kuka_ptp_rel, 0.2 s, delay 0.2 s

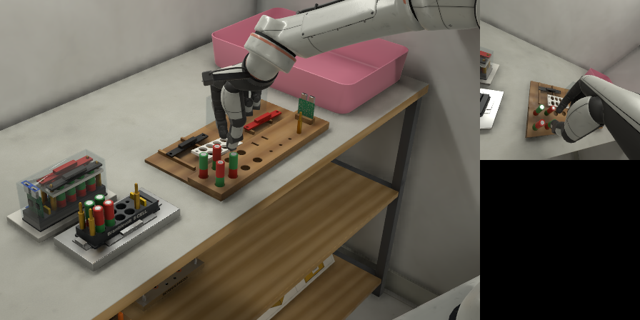R joints -18 10 109 -46 35 47, 659 142 901, 4 0 -100, 98 -19 4, 9, tips 22 44 176, 22 86 177, 9 62 104, -14 57 93, -30 56 84. Torso joints 393. Camera -343 787 1604, 70 -47 -54, -54 -84 4

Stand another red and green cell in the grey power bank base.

PTP_REL {A1 -0.06, A2 0.35, A3 0.40, A4 -1.53, A5 -0.17, A6 1.92}
GRIP(17.6)
